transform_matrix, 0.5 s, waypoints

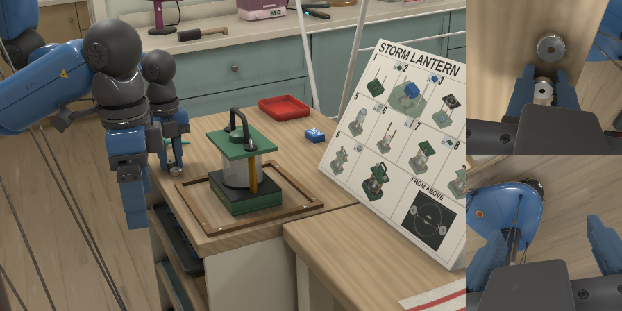R 312 -334 160, 1 0 -100, 0 -100 0, 94. L 340 120 15, 0 0 -100, -97 -25 0, 24. Base. Camera 404 -1068 539, 6 91 -40, 99 -10 -8
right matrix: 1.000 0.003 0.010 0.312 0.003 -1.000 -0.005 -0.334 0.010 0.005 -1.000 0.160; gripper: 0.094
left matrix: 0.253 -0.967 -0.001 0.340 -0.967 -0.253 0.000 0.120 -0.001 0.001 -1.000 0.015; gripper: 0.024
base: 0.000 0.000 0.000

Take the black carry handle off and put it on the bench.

right matrix: 1.000 0.000 0.001 0.312 0.000 -1.000 0.000 -0.334 0.001 0.000 -1.000 0.160
left matrix: 0.254 -0.967 0.000 0.340 -0.967 -0.254 0.000 0.119 0.000 0.000 -1.000 0.014; gripper: 0.036
